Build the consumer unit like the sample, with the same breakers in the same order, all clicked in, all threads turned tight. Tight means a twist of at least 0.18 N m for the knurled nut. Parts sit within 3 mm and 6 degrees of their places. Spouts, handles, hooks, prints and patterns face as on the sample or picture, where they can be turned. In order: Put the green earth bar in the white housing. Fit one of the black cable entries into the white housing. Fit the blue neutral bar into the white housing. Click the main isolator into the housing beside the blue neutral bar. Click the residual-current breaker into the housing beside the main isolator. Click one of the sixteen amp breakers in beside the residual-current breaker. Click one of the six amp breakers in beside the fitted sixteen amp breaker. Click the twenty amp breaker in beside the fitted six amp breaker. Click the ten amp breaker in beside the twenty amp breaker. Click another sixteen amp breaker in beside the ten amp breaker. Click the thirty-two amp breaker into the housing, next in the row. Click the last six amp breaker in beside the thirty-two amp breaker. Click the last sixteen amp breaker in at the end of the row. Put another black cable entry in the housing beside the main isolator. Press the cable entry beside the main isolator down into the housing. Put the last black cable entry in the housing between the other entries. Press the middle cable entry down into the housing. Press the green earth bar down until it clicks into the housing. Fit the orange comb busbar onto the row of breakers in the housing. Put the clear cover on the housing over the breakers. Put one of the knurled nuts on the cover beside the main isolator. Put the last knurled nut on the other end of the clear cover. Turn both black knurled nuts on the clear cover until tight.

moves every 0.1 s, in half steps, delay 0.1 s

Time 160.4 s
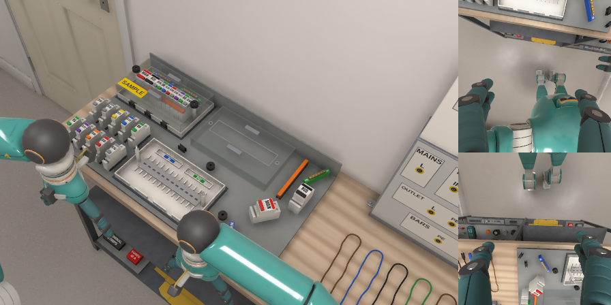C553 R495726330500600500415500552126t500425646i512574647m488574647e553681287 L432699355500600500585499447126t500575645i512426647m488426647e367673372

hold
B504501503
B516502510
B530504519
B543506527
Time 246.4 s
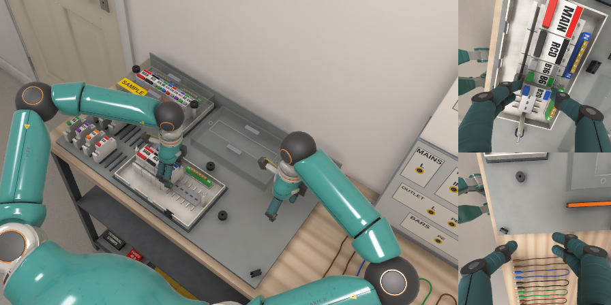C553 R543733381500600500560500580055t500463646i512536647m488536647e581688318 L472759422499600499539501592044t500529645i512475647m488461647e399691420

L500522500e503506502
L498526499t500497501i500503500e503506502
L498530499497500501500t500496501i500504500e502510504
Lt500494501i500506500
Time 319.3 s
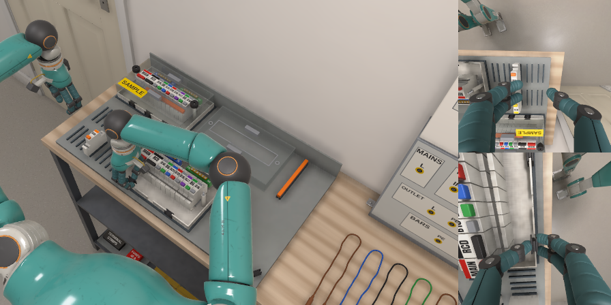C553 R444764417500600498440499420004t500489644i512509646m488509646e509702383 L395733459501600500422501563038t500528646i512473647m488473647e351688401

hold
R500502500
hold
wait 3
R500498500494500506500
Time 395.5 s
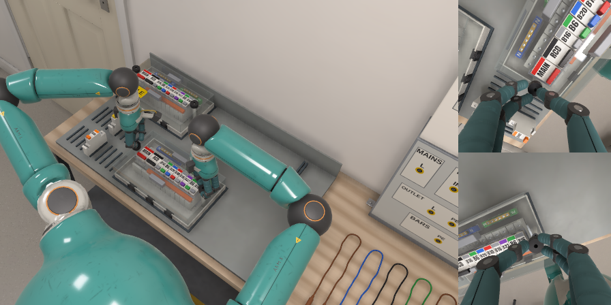C553 R495751405501600499555499417015t500483645i512513647m488518646e551705360 L443752442500600500466501406008t500512645i512483649m488490646e370699431

L500516500500616500500
Rt500511495i500491497 L500516500500598500500
L498516499500576500500t500508503
L498516499499544502500t500507503m500494502
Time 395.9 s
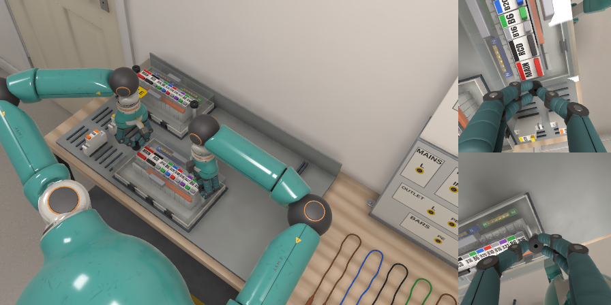C553 R495750405501600499555499417015t500483645i512513647m488518646e551705360 L444752442501600500410501456006t500512646i512489647m488488648e370699431

Lm500502499
L499516502500504500500m500504498
Lm500504498
Lm500503499
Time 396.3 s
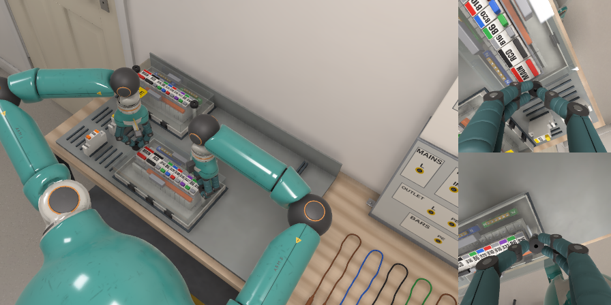C553 R495750405501600499555499417015t500484645i512514647m488518646e551705360 L444752442500600500405500468006t500512645i512489647m488488647e371699432

Lt500506503
hold
R500502504
hold
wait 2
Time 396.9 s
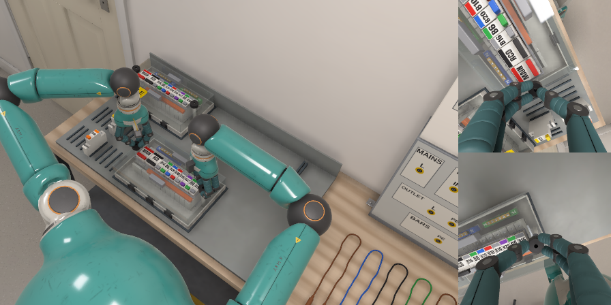C553 R495751405501600499555499417015t500484645i512514647m488518646e551705360 L444752442500600500405500468005t500512645i512489647m488490647e371699432

R501500503498500499500 Lt500505503m500501499
R501500506498500496500
R500506504
R500512504498500499500 Lt500505503
R501514503 Lt500505503
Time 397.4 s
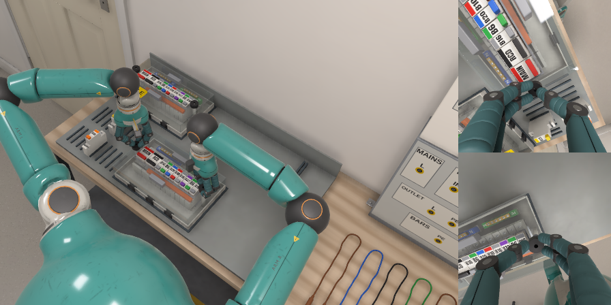C553 R495751406503600498555497417015t500484645i512514647m488518646e550705361 L444752442500600500405500468004t500511646i512489647m488490646e371699432

R501514503
R501514503t500511496i500490497m500491497
R501512503
R499508502 Lt500505502
